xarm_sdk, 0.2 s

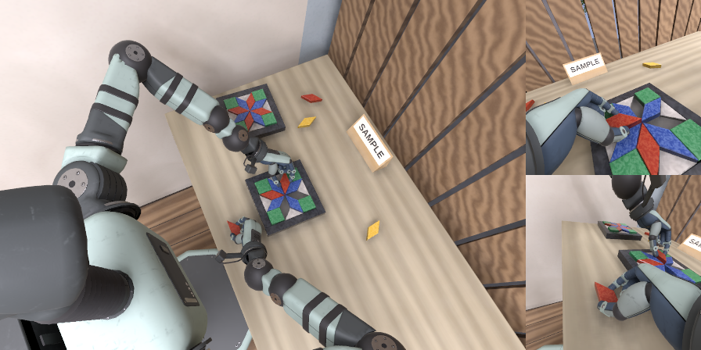R 280 67 15, -32 49 -81, 83 56 0, 13, tips 13 22 104, 12 57 105, 5 37 55, -8 34 50. L 472 102 44, -11 -58 -81, -98 19 0, 13, tips 13 -21 104, 13 -56 105, 5 -38 52, -8 -36 47. Base. Camera 234 -135 906, 21 31 -93, 83 -56 0
right.set_servo_cartesian([280.2, 67.3, 15.3, 179.7, -35.9, 124.2])
right.set_gripper_position(134)
right.move_thumb(12.5, 21.6, 104.1)
right.move_index(12.4, 57.0, 104.7)
right.move_middle(5.2, 36.9, 55.4)
right.move_ring(-8.1, 34.2, 49.7)
left.set_servo_cartesian([471.6, 101.6, 44.1, -179.7, -36.1, -101.4])
left.set_gripper_position(142)
left.move_thumb(12.8, -21.0, 104.1)
left.move_index(12.8, -56.4, 105.2)
left.move_middle(5.2, -37.6, 52.3)
left.move_ring(-8.2, -35.8, 46.9)
base.move(0.0, 0.0, 0.0)

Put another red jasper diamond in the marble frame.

right.set_servo_cartesian([280.3, 67.3, 15.5, 179.7, -35.9, 124.2])
right.set_gripper_position(0)
right.move_thumb(13.3, 31.1, 101.7)
right.move_index(13.8, 46.6, 102.2)
right.move_middle(5.2, 36.9, 53.1)
right.move_ring(-8.1, 35.2, 47.4)
left.set_servo_cartesian([471.8, 101.6, 43.8, -179.7, -36.1, -101.4])
left.set_gripper_position(0)
left.move_thumb(13.8, -23.5, 103.6)
left.move_index(13.3, -53.4, 104.7)
left.move_middle(5.2, -37.6, 52.2)
left.move_ring(-8.2, -35.9, 46.8)
base.move(0.1, -0.1, 0.0)
